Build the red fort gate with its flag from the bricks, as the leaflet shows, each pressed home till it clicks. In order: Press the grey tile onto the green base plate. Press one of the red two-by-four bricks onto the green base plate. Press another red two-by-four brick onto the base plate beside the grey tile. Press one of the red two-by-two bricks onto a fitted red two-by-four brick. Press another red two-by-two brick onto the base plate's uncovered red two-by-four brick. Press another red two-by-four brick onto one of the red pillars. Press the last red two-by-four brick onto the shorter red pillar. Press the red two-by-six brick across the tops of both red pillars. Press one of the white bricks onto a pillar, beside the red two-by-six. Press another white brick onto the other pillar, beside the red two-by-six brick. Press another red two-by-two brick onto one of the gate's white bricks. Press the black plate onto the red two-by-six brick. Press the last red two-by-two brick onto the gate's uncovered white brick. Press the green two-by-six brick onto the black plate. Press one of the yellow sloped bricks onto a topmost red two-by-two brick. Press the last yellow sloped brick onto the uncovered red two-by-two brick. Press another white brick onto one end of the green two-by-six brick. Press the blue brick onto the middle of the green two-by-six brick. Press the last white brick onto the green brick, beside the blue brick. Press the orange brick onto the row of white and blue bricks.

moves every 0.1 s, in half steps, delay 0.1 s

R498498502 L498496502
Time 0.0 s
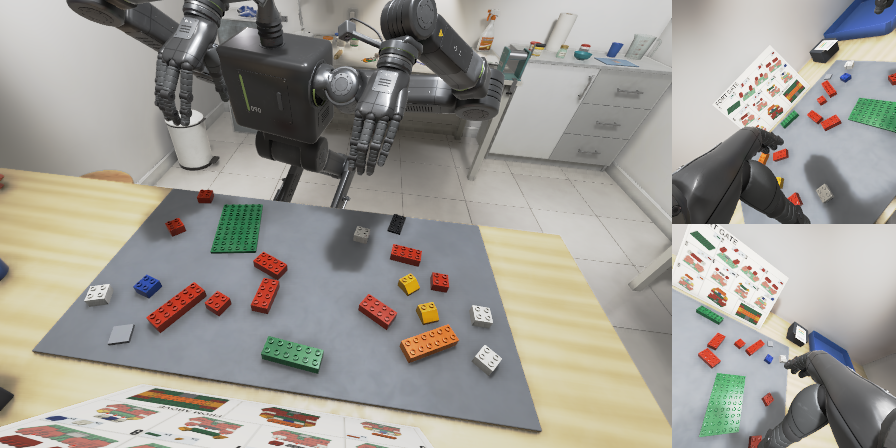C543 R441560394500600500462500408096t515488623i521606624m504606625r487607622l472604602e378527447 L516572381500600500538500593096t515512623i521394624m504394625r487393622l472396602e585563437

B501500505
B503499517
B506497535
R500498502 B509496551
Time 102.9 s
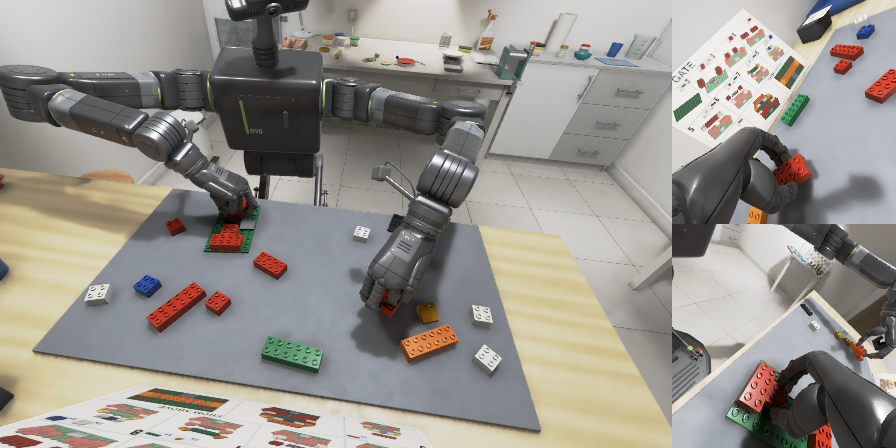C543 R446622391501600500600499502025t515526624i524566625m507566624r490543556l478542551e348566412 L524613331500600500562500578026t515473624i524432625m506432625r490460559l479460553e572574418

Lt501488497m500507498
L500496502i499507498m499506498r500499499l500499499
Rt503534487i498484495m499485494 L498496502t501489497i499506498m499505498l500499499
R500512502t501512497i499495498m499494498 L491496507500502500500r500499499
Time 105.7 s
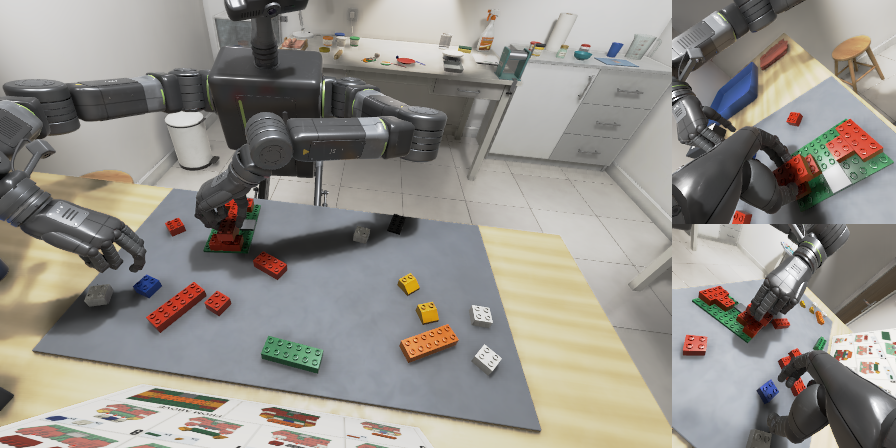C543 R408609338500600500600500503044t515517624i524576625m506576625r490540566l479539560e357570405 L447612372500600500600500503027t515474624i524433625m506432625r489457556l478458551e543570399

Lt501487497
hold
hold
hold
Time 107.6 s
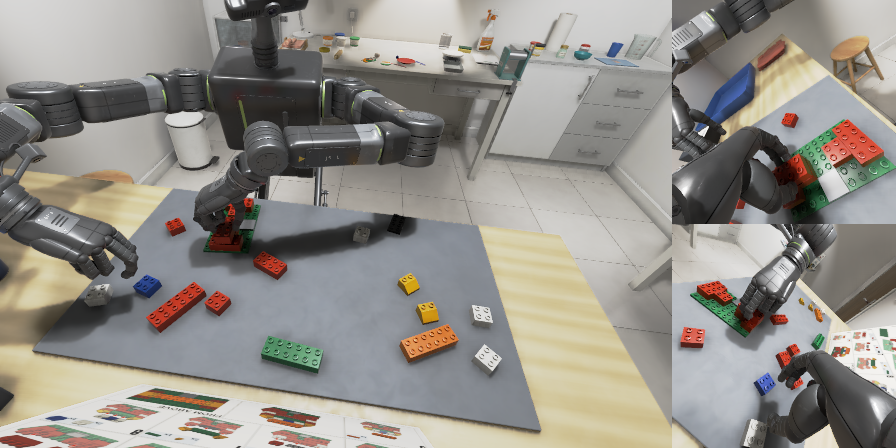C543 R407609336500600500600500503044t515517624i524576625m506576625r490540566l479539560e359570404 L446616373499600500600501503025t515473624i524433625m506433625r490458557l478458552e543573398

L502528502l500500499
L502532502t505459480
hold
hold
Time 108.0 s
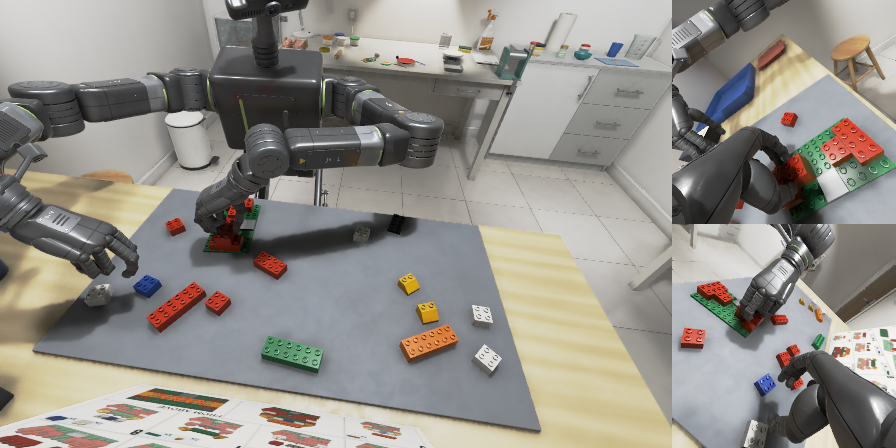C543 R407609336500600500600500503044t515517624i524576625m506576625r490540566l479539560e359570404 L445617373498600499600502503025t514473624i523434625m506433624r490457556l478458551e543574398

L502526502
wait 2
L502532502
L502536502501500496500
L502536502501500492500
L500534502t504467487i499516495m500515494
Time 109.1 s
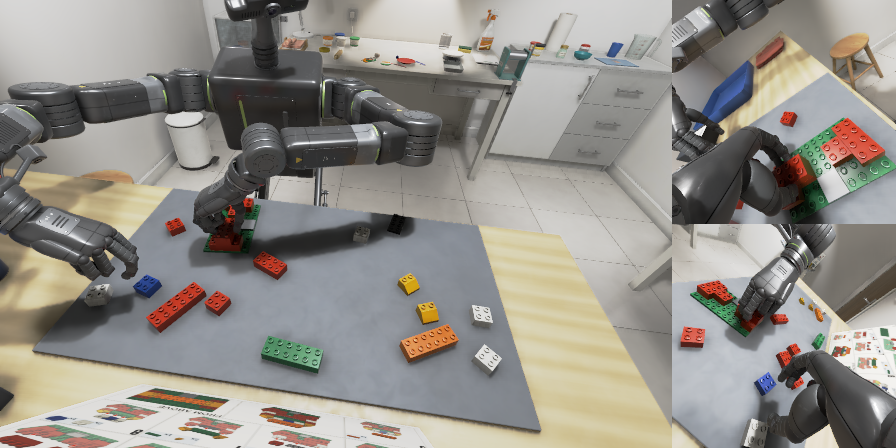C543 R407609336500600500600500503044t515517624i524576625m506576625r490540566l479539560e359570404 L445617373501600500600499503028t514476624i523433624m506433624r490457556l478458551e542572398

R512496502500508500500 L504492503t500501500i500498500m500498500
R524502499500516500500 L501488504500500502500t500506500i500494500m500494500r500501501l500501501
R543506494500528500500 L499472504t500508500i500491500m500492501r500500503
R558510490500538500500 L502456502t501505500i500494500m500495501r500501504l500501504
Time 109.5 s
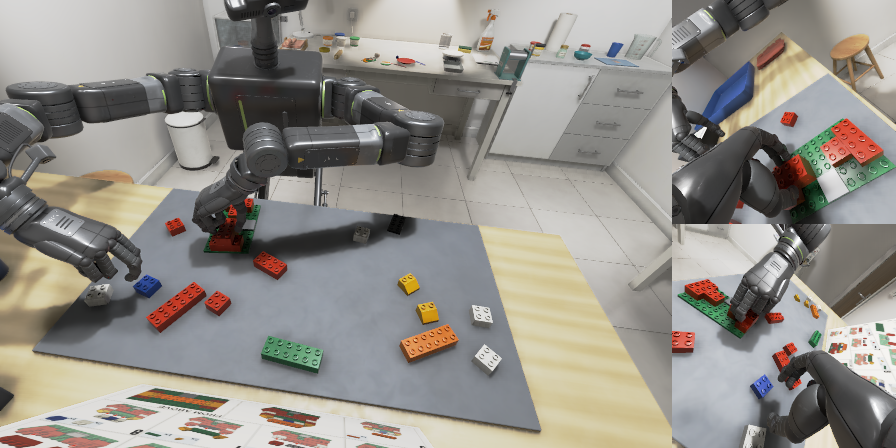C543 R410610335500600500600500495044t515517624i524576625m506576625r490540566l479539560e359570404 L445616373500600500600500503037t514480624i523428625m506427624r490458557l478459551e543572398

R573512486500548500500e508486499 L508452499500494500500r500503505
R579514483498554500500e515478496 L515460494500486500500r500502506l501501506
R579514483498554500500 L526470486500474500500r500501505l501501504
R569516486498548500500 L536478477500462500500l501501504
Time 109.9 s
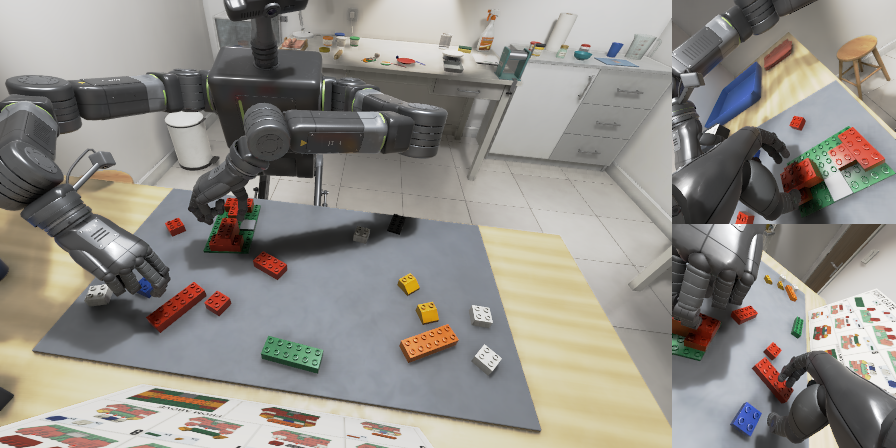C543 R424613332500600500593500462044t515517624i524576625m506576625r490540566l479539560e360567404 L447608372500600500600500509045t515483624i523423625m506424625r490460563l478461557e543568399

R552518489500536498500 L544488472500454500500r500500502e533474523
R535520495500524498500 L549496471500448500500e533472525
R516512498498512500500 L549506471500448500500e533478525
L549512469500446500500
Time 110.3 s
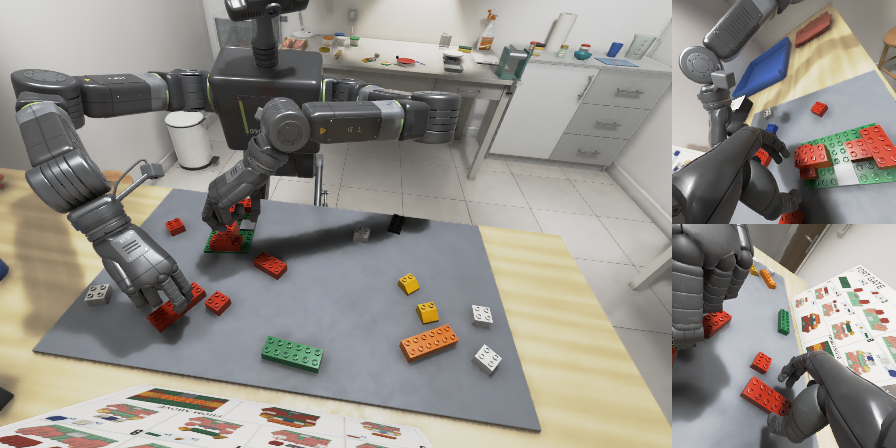C543 R434617329500600501582500442044t515517624i524576625m506576625r490540566l479539560e364564402 L456606366500600500591500541045t515483624i523423625m506424625r490460566l479461560e550563404

L549520469500446500500
R500500502 L549526471500446498500
L544530472500450498500
L540528475500456500500
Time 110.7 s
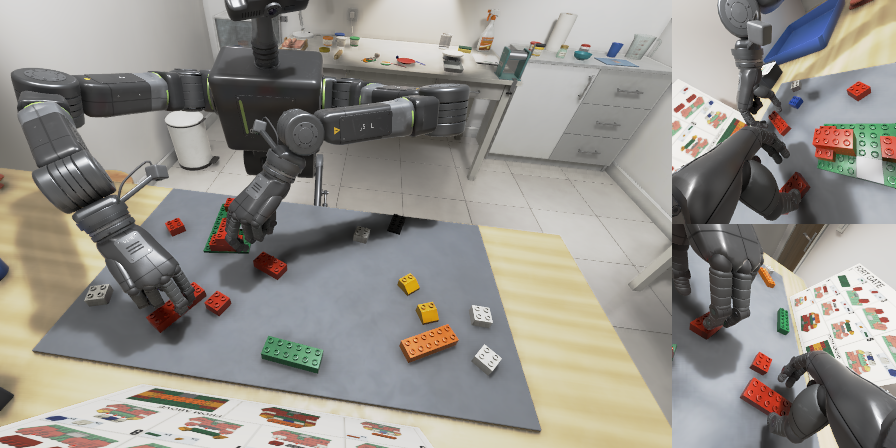C543 R434617329500600500581500442044t515517624i524576625m506576625r490540566l479539560e364564402 L466611359500600500570500571045t515483624i523423625m506424625r490460566l479461560e555561407

L531526482498466500500e502498502
L520520489498478500500
L509512495
L502502498500496500500
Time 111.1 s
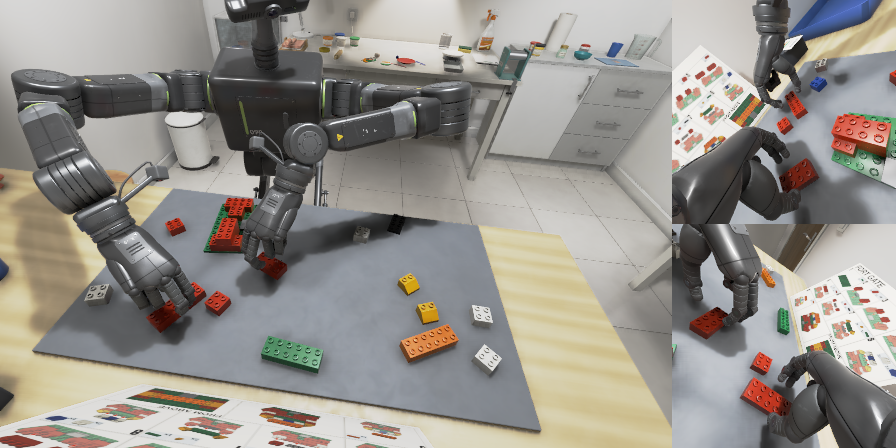C543 R434617329500600500581500442044t515517624i524576625m506576625r490540566l479539560e364564402 L471616355500600500553500585045t515483624i523423625m506424625r490460566l479461560e557560409

hold
L500498502
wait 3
L497498504
hold
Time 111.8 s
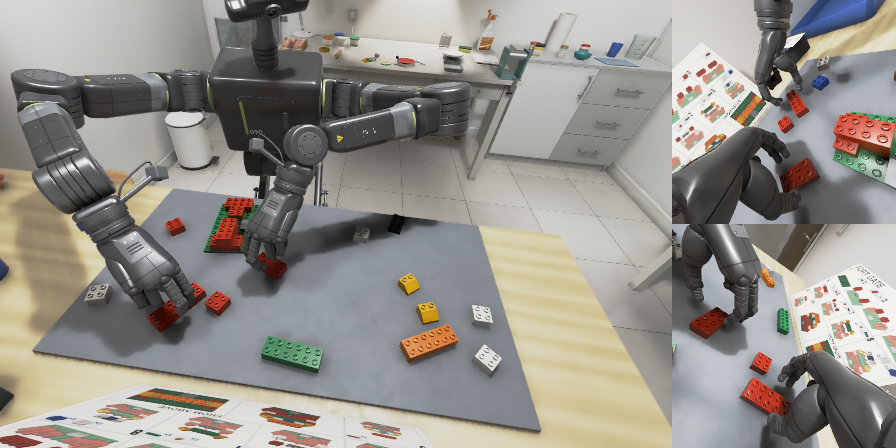C543 R434617329500600500581500442044t515517624i524576625m506576625r490540566l479539560e364564402 L471616355500600500553500585045t515483624i523423625m506424625r490460566l479461560e557561408

hold
hold
R498508502 L500510502
R498518502502500500500 L500520502
R498528502 L500528502
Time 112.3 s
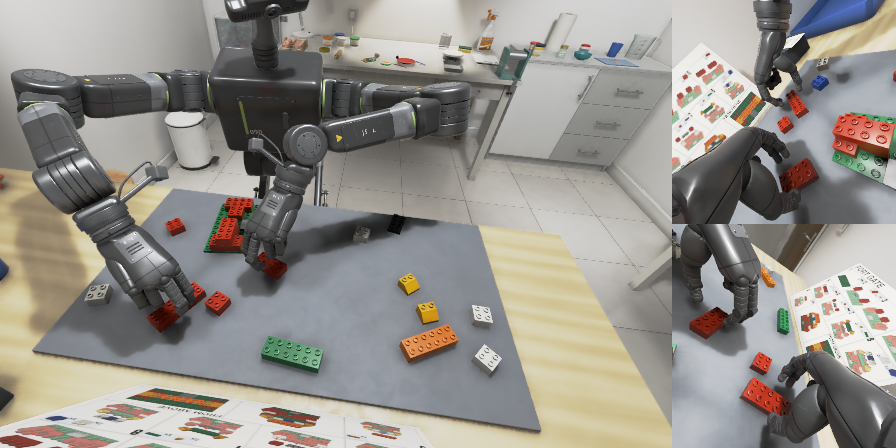C543 R434617329500600500581500442044t515517624i524576625m506576625r490540566l479539560e364565402 L471617356500600500553500585045t515483624i523423625m506424625r490460566l479461560e557561408

R500526502t500502500i500498500m500498500 L500526502t500498500i501501500m500502500
R500520502t500508500i500492500m500496500 L502520502t500492500i501507500m500504500
R500510502t500504500i500496500m500496500e504502499 L502512502t500490500i500510500m500504500
R500504502t500504500i500496500m500496500 L500506502t500497500i500504500m500504500
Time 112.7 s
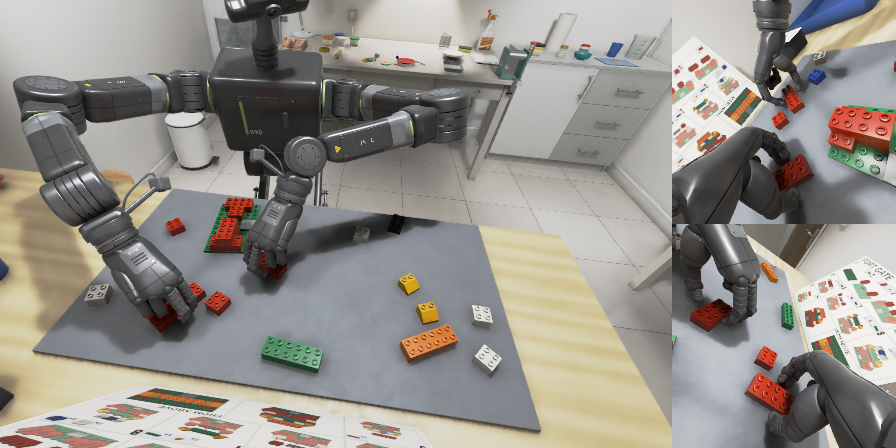C543 R434623329500600501581500442038t515520624i524573625m506574625r490540566l479539560e364568402 L471622355500600500553500585040t515481624i524426625m506426625r490460566l479461560e557564407

Rt500503500i500496500m500496500 Lt500498500i500504500m500504500
Rm500496500 Lt500503500i500499500m501504500
Rt500503500i500500501m500496500 Lt500494499i499502499m500502499
Rt500507499i499497499m500497499l500500499 Lt502477494i499510498m500509497r500500497l500499498
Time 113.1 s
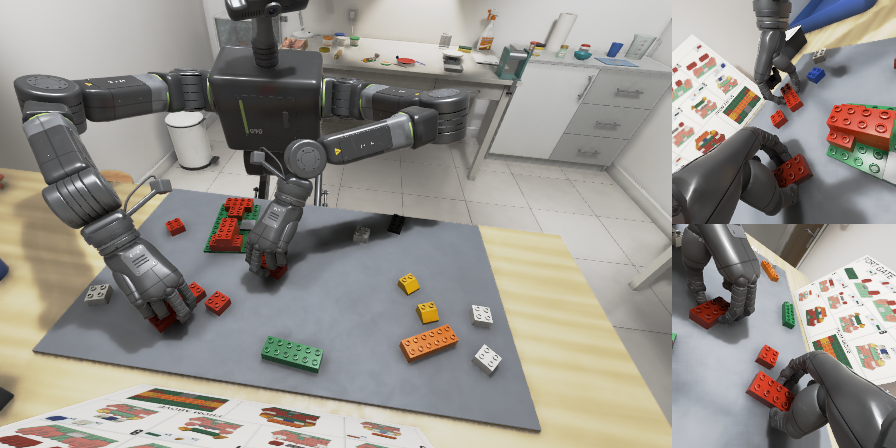C543 R434624329500600501581500442030t515524624i524568625m506569625r490540566l479539560e364567402 L471623356500600500553500585031t515477624i524431625m506431625r490460566l479461560e557564407

R500494502t502523493i498489496m500491496r500500497l500500498 L500494502t504463486i498518495m499516493l501500497
R500476502t503534486i498483494m500485493l501500497 L500480502t504462484i498520494m499519492r500500497l501500497
R500456502t503529489i499486496m500487495r500500497 L499462504500502500500t504465485i497521493r500500497l501500497
R499444504t502528490i499485496m499486495r500500497l501501497 L494448511500508500500t503468487i498519494m500517493r500500497
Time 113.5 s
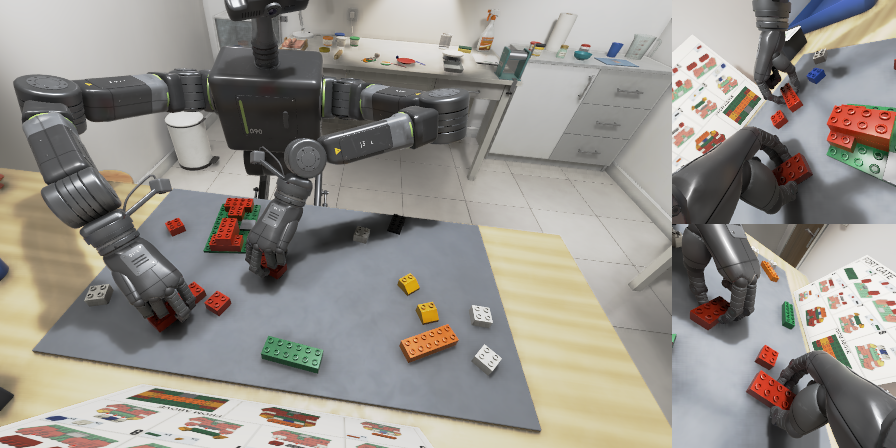C543 R434622329500600501581501442026t516527624i523567625m506568624r490540564l479539558e364567402 L471622355500600500553500585025t515473624i524432625m506432624r490460563l479461557e557563407

R499448504t502526491i498486496m499487495r500500497 L486442524500514500500t502473490i498515496m500513495r500500497l500500498
R500462502t502523493i498487497m499488496r500500497l500500498 L476444541500526500500t502478493i499512497m500511497r500499497l500500498
Rt502519495i499490498m500491497r500500497l500500498 L466450556500538500500t501483496i499509498m499508498l500499498e497478506
Rt501516496i499491498m500492498l500500498 L456460568500548498500t501488497i499507498m500506498r500499497l500499498
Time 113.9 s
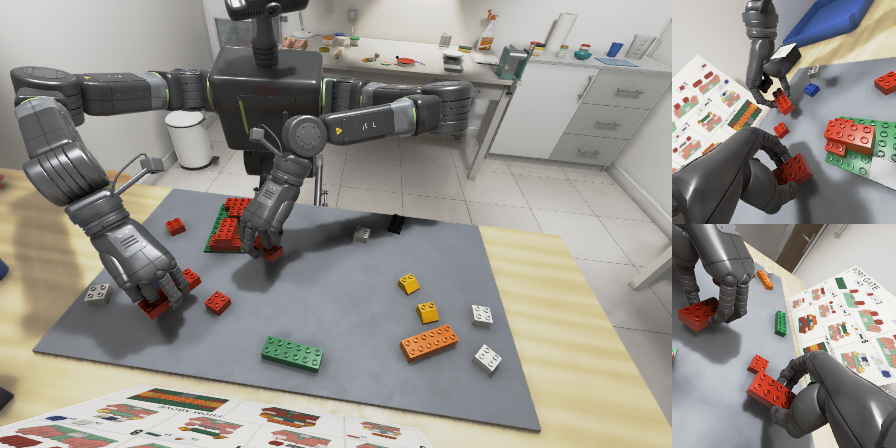C543 R434613329500600500581500442026t515527624i524568625m506568625r490540560l479540555e365563403 L469611360500600500561500579026t515473624i523432625m506432625r490460560l479461554e557560409

Rt501513497i499493498m500494498r500501498l500501498 L451466576500552500500t500491498i499506499m500505499l500499498
Rt501511497i499494498m499495498r500501498l500501498 L448474579500556500500t500493498i500504499m500503499r500499498
Rt501510498i499495499 L450482580500556500500t500492498i500505499m500504499l500499499
Rt501511497r499501499l500501499 L450492580502554500500t501490498i499506499m500506498r500498499
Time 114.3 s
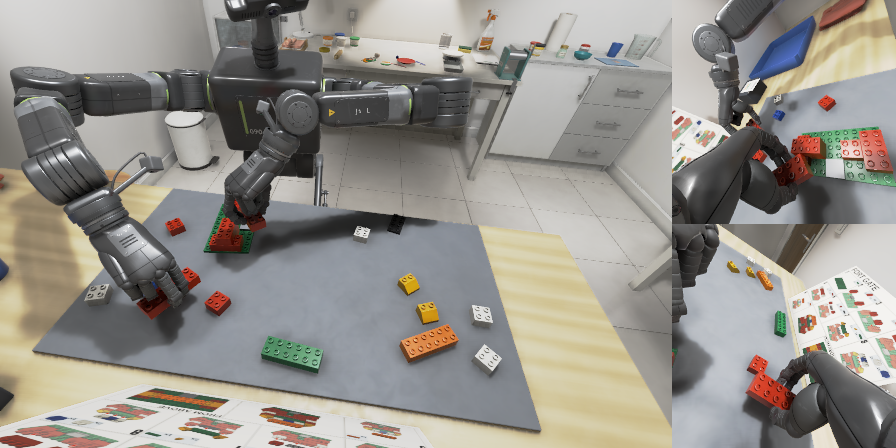C543 R434613329500600501581500442027t515526624i524567625m506568625r490541557l478541552e365563402 L460605374501600500585500553028t515475624i524432625m507432625r490459557l478459551e556558409

Rt501515496i499492498m500493498 L452500578502554500500t501486496i499507498m499507497e477510480
Rt501516496r500502499e507496497 L453508574502550500500t501485496i499508498
Rt501518496i499490498m500491498 L458516565500546502500t501484496i499509498m500508498
Rt501518495m500491497 L469526550500534502500t502482496m500508498r499500500
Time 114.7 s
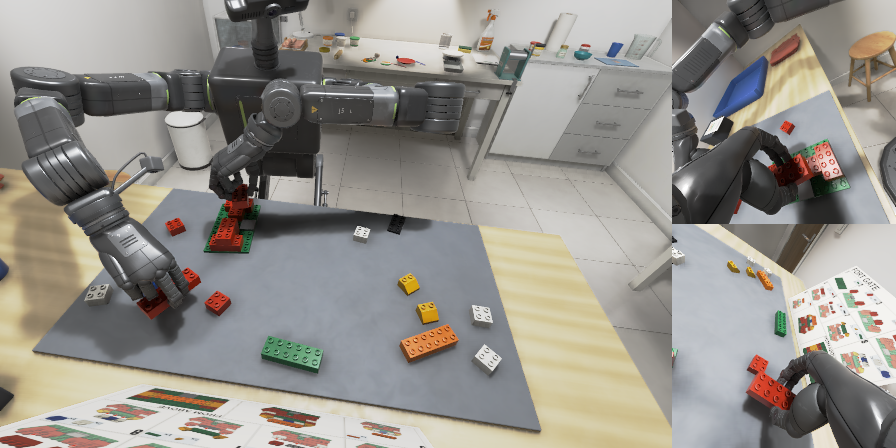C543 R434613329500600501581501442027t515526624i523568625m506568625r490542556l478542551e365563402 L450605390501600500598499519027t515475624i524433625m506432625r490457556l478459551e551559405

Rt501517495i499491498 L481534534500522500500t502481495i499510497m500509497
Rt501515496i499492498m500493497 L492534517500510500500t502483495i499509497
Rt501513497i500494498m500494498 L497530506t501485497i499508498m500507498
Rt501511497m500495498 L502518502t501486497i499507498
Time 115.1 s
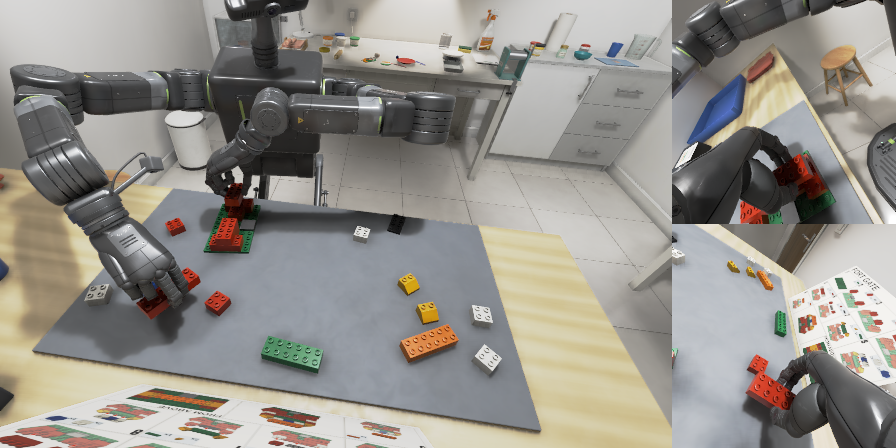C543 R433613329500600501581500442027t515526624i523567626m506567625r490543556l478542551e365562403 L445611397500600500600500501027t515474624i524433625m507433625r490457556l478459551e547564402

Ri500495499 Lm499506498
Lt501487497
Rt501514497i499493499m499493498 L500498502t501489497i499506499m499505498
R502498502t502515496i499492498
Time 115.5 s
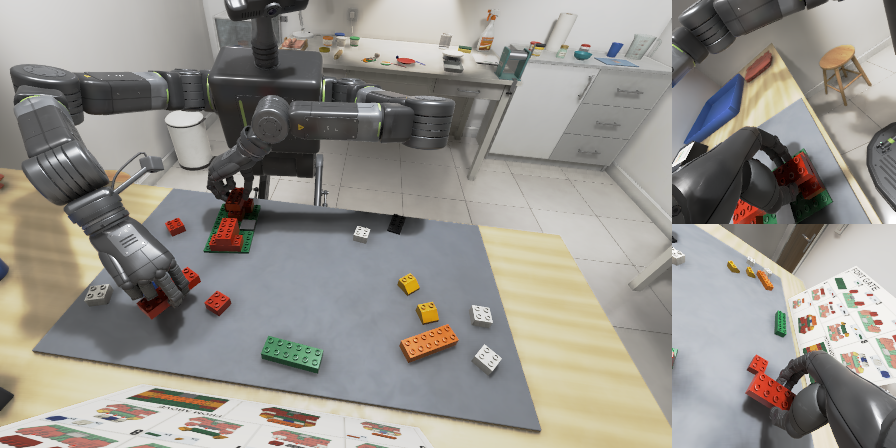C543 R434613329500600501581500442027t515526624i524568626m507568625r490543556l478542551e365562403 L445613397500600500600500501027t515475624i524433625m506433625r490457556l478459551e547565402

L500500500t501489498
Ri499493498 L500504500500496500500t501488497
Rt501514497 L500508500500494500500t501487497
L500508500
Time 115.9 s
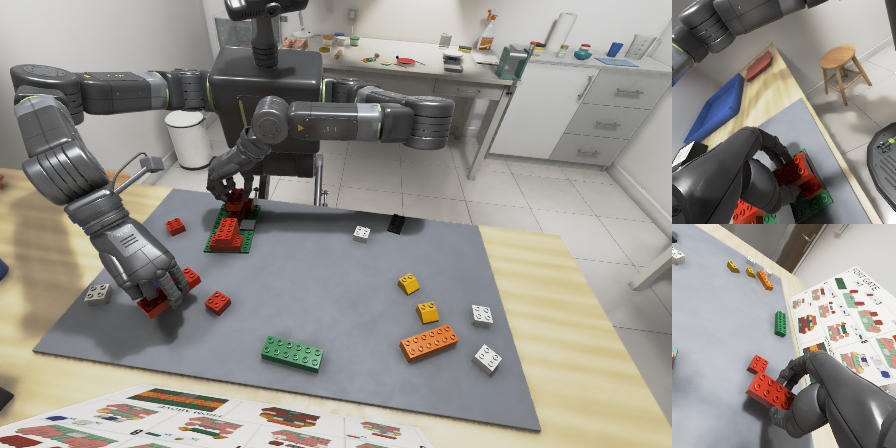C543 R434613329500600501581500442027t516526624i524567626m506568625r490543556l478542551e365562403 L445614397500600500600500502027t515475624i523433626m506433625r490457556l478459551e547565401

L500508502t502477493i499512496m500510496r500500501l500500501
Rm500494498 L500512502t504464485i498519493m500517493
Rt501513497i499494499 L500514502t505458480i497522491m499520491
L502520502t505457480i497522492m499520491r500500499l501500500
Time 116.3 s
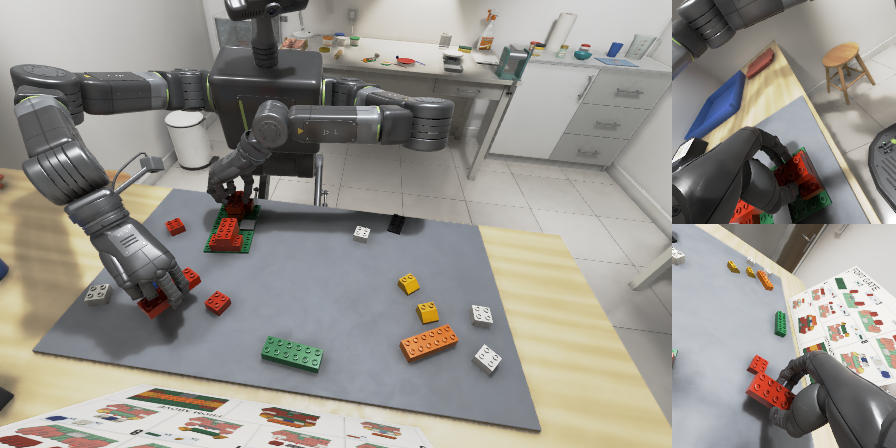C543 R434613329500600501581500442027t516525624i524567625m506567625r490543556l478542551e365562403 L445616397500600500600500503026t515474624i524434625m506433625r490457557l478459552e547566401

Rt501512497 L502526502l501500499
Rm500495498 L502530500
Rt501511497i499495498 L500528500
Rt501511498
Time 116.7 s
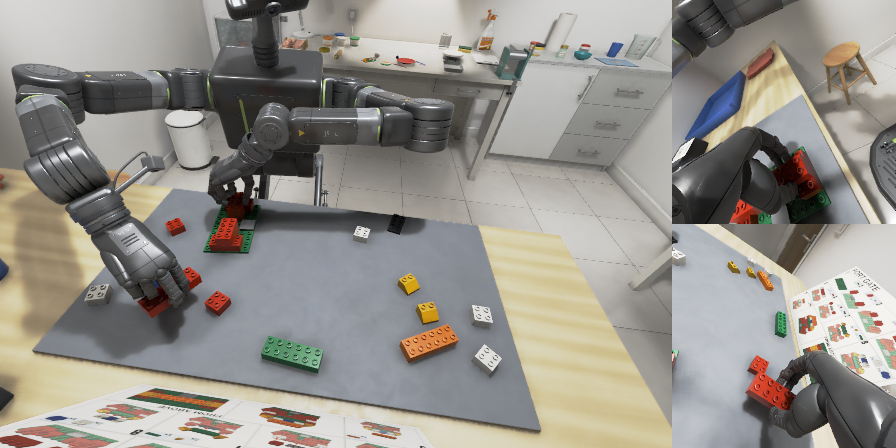C543 R434613330500600501581500442027t516525624i524567626m506568625r490543556l478542551e365563402 L445617397499600499600501504025t515474624i523434625m506434624r490457556l478459551e547567401

hold
Rt501515497i499493499m499493498
Rt501517495i499492498m499492497
L502526502
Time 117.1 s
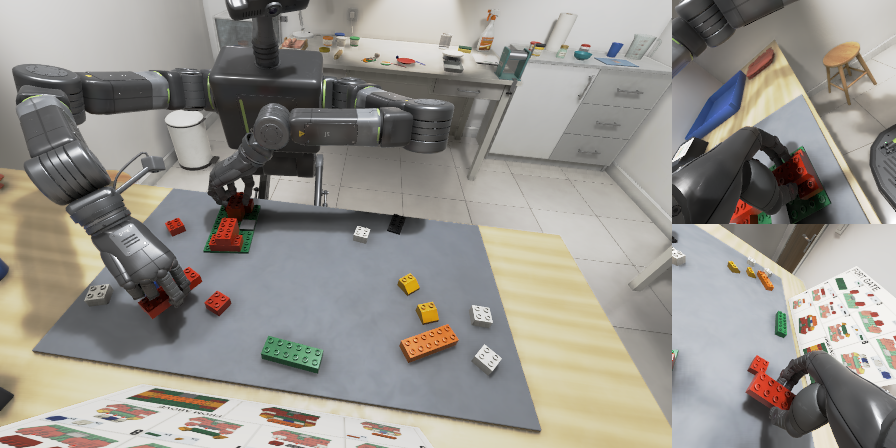C543 R434613330500600501581500442027t516526624i523568625m506568625r490543556l478542551e365563402 L445617397499600499600501504025t515474624i523434625m506434624r490457556l478459551e547567401

Rt501514496i500492498m500493498 L502532502
Ri500493499 L500536502501500496500
Rt501515496i499492498 L500536502501500494500
L500534502501502492500t504466487i498516495m499515494
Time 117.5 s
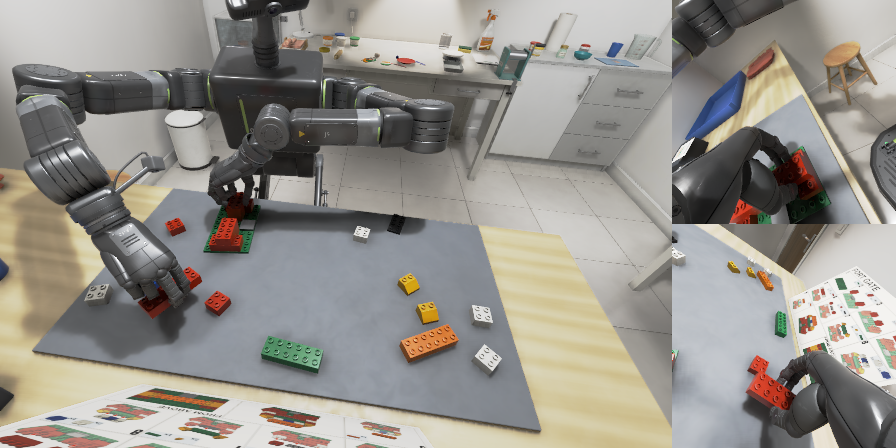C543 R434613330500600501581500442027t516526624i524568625m506568625r490543556l478542551e365563402 L445617397499600499600501504025t515474624i523435625m506434624r490457556l478459551e547567401

L502524502503502494500t501488497i499505499m500505499
Rt501514497i500493499 L502512500502500498500t500499500i500499500m500499500
L504504501t500501500i500498501m500498501
L504498503500500502500i500497501m500497501e507494505
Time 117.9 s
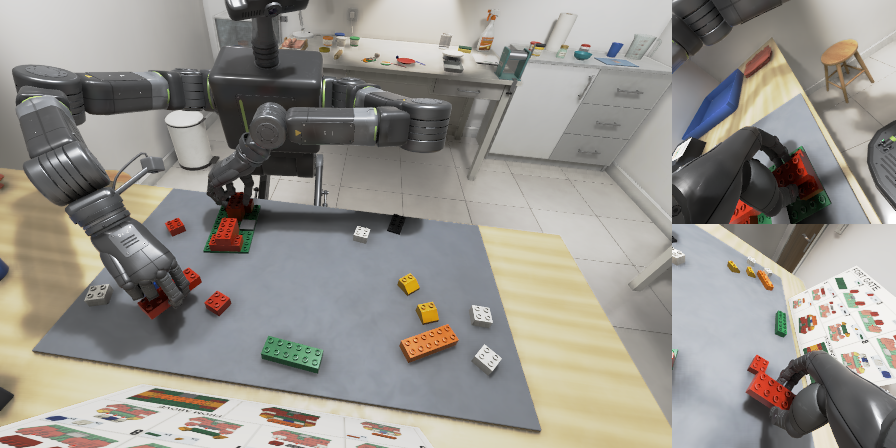C543 R434613329500600501581500442027t516526624i524568626m506568625r490543556l478542551e365563402 L445617397502600499600498503027t515477624i523435624m506434623r490457556l478459551e546567400

Rt500512497i499494498m500494498 L504496503500500502500t500500499i500497500m500497500e506498503
Rt500510497i499495498m500495498 L504494503t500505500i500493500m500494500r500501501l500501501e504498503
Rt500509498i499496499m500496499 L501486504t500507500i500491500m500492501r500503503l501502503
L500472502t500505501m500495501r500502506l501502505
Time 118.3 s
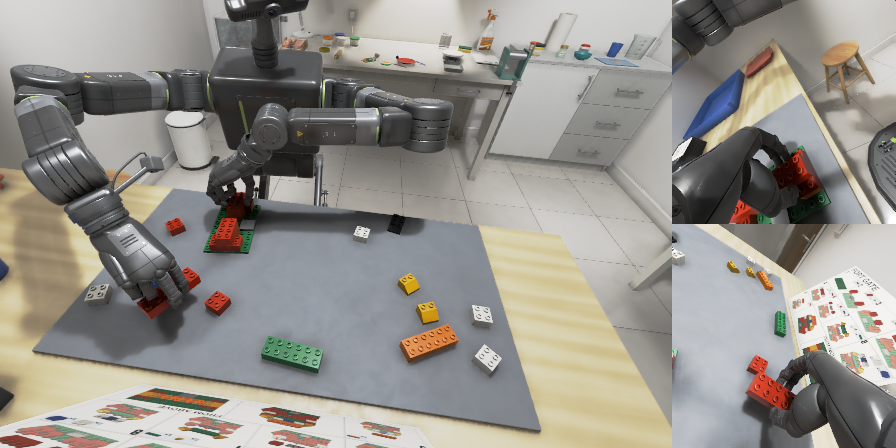C543 R434613329500600501581500442027t515525624i524567625m506568625r490543556l478542551e365563402 L445617397501600500600499503034t515479624i523430625m506429624r490458556l478459551e547566401

Rt501514497i499494499m500494498 L499466504i500497500
Rt501515496i499493498m500493497 L502464500m500499500r500500503
L513464494500494500500t500499500r500500502l500500502
Rt501513497 L529468482500486500500r500500502
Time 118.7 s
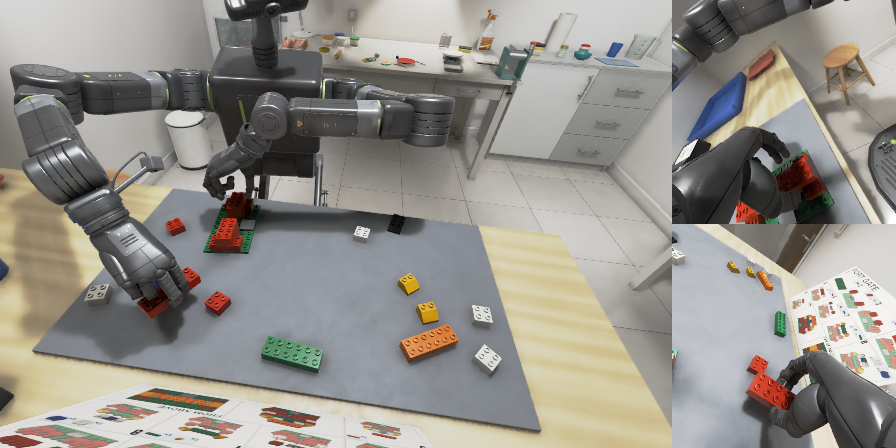C543 R434613329500600501581500442027t515526624i524568626m506568625r490543556l478542551e365562403 L445611397500600500600500503045t515484625i523424625m506424625r490460562l479461556e547564402

L551470467500474500500r500500502l500500502
Rt501515497 L571474454500464500500r500500502e557490538
L587478442500454500500r500500502l501500502e566490548
L596482437500450500500e565494552
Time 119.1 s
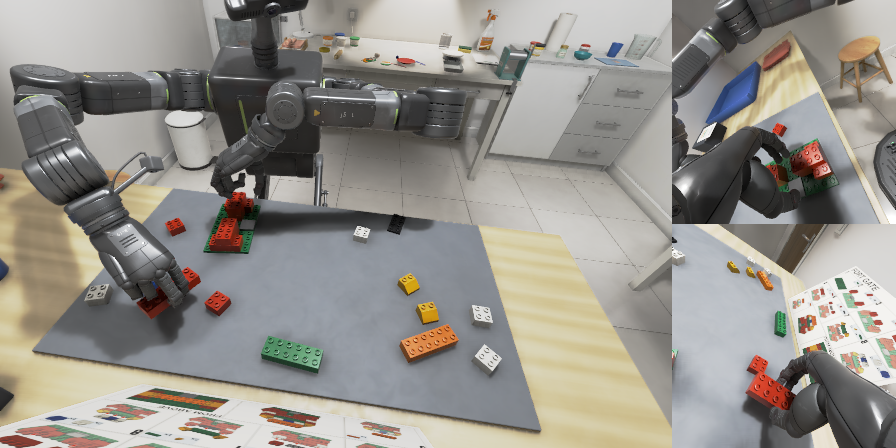C543 R434613329500600501581500442027t515525624i524567625m506567625r490543556l478542551e365562403 L454605390501600500598499520045t515483624i523424625m506424625r490460564l478461558e555561407

L600486434500448500500e561500551
Rt501513496i500494499m499494498 L601488432500448500500e552502548
R501496510500496500500t501512497i500495499 L601492432500448500500e542504542
R503488519498494500500t501511497m500495498 L598492433500448498500
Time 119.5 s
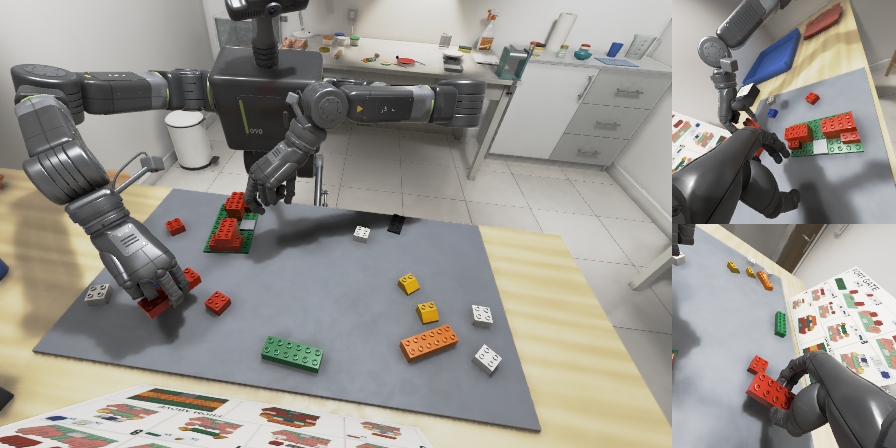C543 R434613329500600501581500442027t515526624i524567625m506568625r490543556l478542551e365563403 L474603376500600500585500553044t515483624i523424625m506424625r490460566l479461560e567561417

R505484535498488500500 L598498435498448498500
R507484549500484500500t501512497m500494498 L600500434498446498500
R510482560502482500500t501513497i499494499 L598502433500448500500
R513482564502480500500t501514497m499493498 L598504433500448500500e512500518
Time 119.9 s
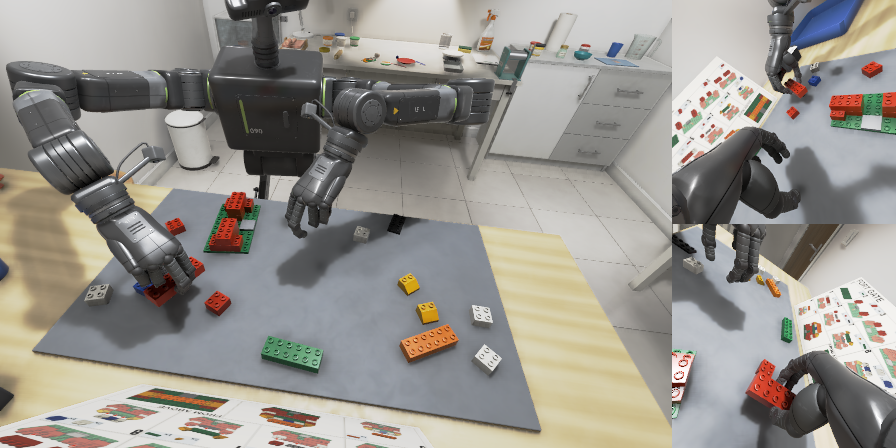C543 R435610335500600500586500448027t515526624i524568626m506568625r490543556l478542551e362561404 L494602362500600500560500580044t515483624i523424625m506424625r490460566l479461560e574562424

R513480566500478500500e480490515 L599508431500448498500e507500509
R512482568500478500500e482490516 L596508433498448498500e501502504
R510484568500478500500t501512497e482494514 L598510433498446500500
R512488568500478500500t501511497m500494498e484496512 L598512433498448500500
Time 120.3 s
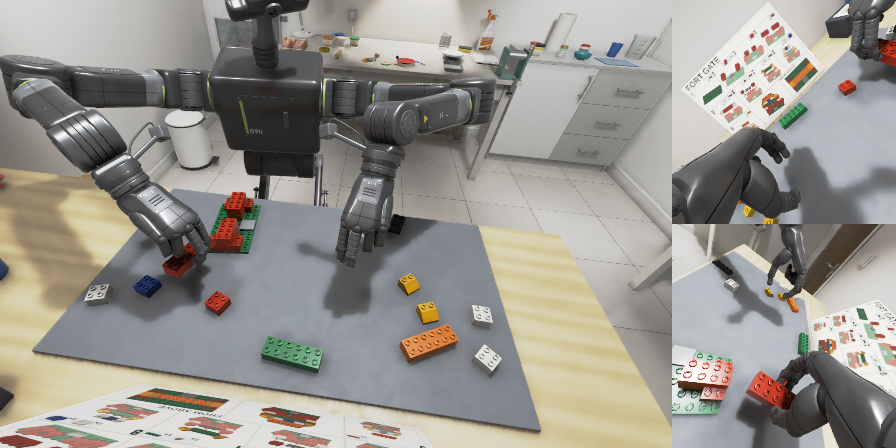C543 R438607348500600500592500461027t515526624i524568626m506568625r490543556l478542551e357559408 L514604348500600501527499596044t515483624i523424625m506424625r490460566l479461560e576563427

R510492568500478500500t501510498i499495499e484502510 L598514433500448498500
R513494566500478500500m500495499e486498510 L598514433500448498500
R510500568502478500500 L599518431500446498500
R513500566502478498500i500495499 L596518433498448498500
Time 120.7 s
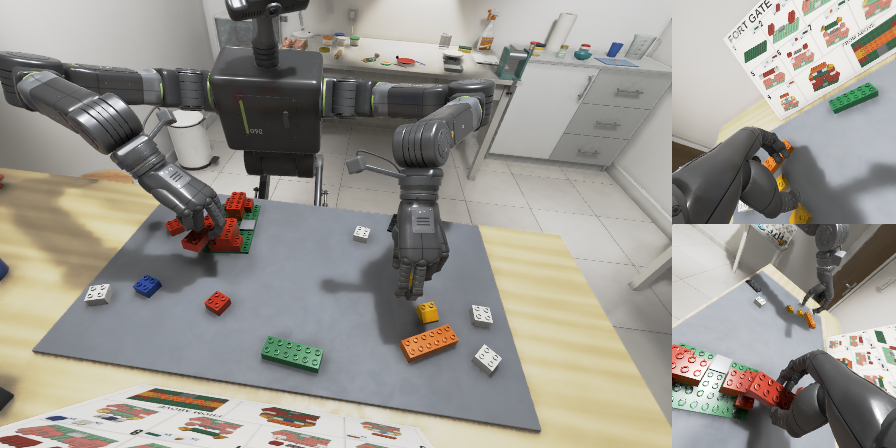C543 R441605362500600499597500476027t516525624i524568626m506568625r490543556l478542551e354559411 L534607334500600501491499600044t515483624i523424625m506424625r490460566l479461560e575564425

R512504568502478498500t501509498m500495498 L597520431498448498500
R511506566500478500500i500496499 L596520433498448498500
R511510564500480500500t501508498m500496498e495502503 L590522436498452500500e449506446
R508510556500482500500t500508498m500496499e495500503 L576522446498458500500e445510444
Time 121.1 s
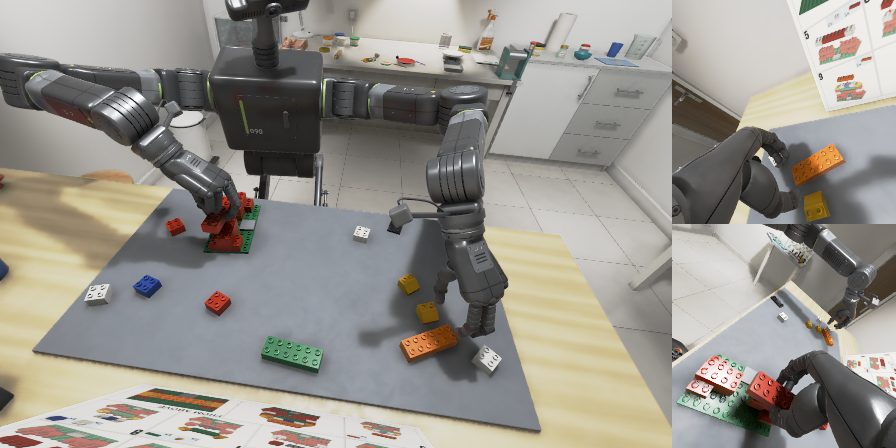C543 R444606375500600500600500491027t516525624i524568626m506568625r490543556l478542551e352560412 L554611319500600501455499589044t515483624i523424625m506424625r490460566l479461560e569566417

R506510543500486500500t500509498 L559520458498468498500
R504510529500490500500t500512497i499495499m500495498 L536522473498478498500
R502506514m500494498 L516512486
Rt501512497 L503504496
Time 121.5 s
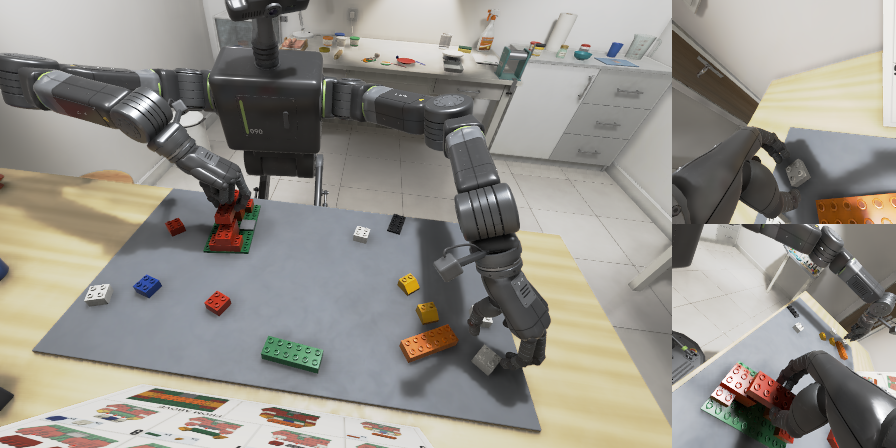C543 R446609383500600499600500501027t515525624i524568626m506568625r490543556l478542551e351560412 L568616310500600500435499576044t515483624i523424625m506424625r490460566l479461560e560568409

Ri499494499
L495496503500500500500
hold
hold
